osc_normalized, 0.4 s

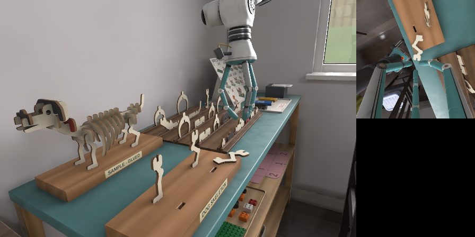R 327 -194 146, -3 16 -99, 13 -98 -17, 22, tips 0 -18 199, 15 8 200, -15 9 200. Base. Camera 471 459 342, 6 -95 -29, -100 -4 -5

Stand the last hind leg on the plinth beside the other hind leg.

[-0.061, -0.019, -0.078, 0.340, 0.068, 0.017, 0.75, 0.000, 0.000, 0.000, 0.000, 0.000, 0.000, 0.000, 0.000, 0.000, 0.000, 0.000, 0.000]
